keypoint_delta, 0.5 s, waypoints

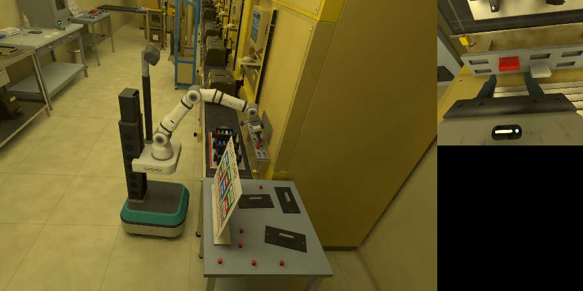R 366 885 1428, 36 93 2, -6 0 100, 61. Base. Camera 1048, 6 56 83, 99 -10 0

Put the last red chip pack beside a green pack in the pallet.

R500540499500499500500499500 B500500500
